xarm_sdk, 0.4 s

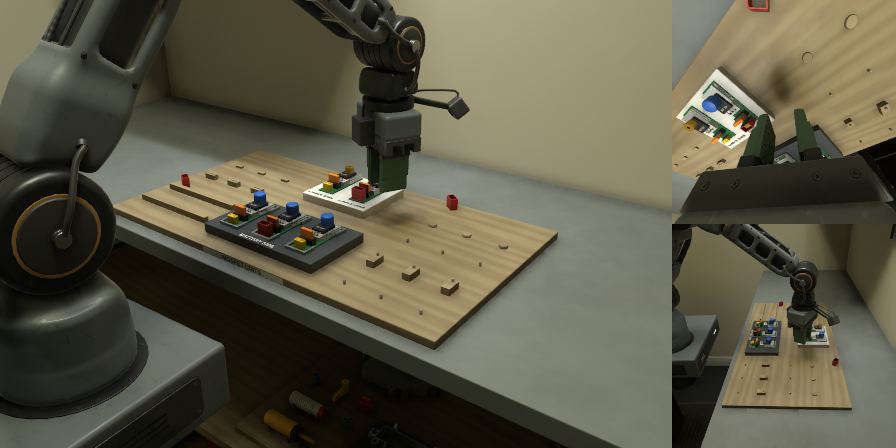R 528 -86 81, 0 0 -100, -52 -85 0, 27. Base. Camera -215 -549 426, 72 54 -43, 59 -81 -2
arm.set_servo_cartesian([528.4, -85.9, 81.3, 180.0, -0.1, -31.5])
arm.set_gripper_position(243)
base.move(0.0, 0.0, 0.0)

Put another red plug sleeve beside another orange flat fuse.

arm.set_servo_cartesian([604.6, -127.3, 61.0, 179.9, -0.2, -42.2])
